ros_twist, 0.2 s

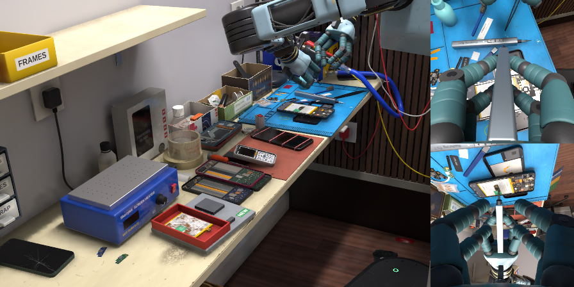R 425 -129 141, 0 64 -77, -100 1 0, 27, tips 19 -22 131, 19 22 131, -19 22 131, -19 -22 131. L 432 -42 104, 2 -69 -72, -100 -1 -1, 7, tips 18 13 131, 19 -10 131, -19 -4 130, -19 6 130. Base. Camera -528 1255 645, 66 -62 -42, -70 -71 -5

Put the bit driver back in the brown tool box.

right_twist: {linear: {x: 0.005, y: 0.018, z: -0.028}, angular: {x: 0.00, y: 0.00, z: 0.00}}
right_gripper: {position: 0.028}
right_thumb: {thumb_x: 0.000, thumb_y: 0.000, thumb_z: 0.000}
right_index: {index_x: 0.000, index_y: 0.000, index_z: 0.000}
right_middle: {middle_x: 0.000, middle_y: 0.000, middle_z: 0.000}
right_ring: {ring_x: 0.000, ring_y: 0.000, ring_z: 0.000}
left_twist: {linear: {x: 0.000, y: 0.000, z: 0.000}, angular: {x: 0.00, y: 0.00, z: 0.00}}
left_gripper: {position: 0.000}
left_thumb: {thumb_x: 0.000, thumb_y: 0.000, thumb_z: 0.000}
left_index: {index_x: 0.000, index_y: 0.000, index_z: 0.000}
left_middle: {middle_x: 0.000, middle_y: 0.000, middle_z: 0.000}
left_ring: {ring_x: 0.000, ring_y: 0.000, ring_z: 0.000}
cmd_vel: {linear: {x: 0.000, y: 0.000}, angular: {z: 0.00}}
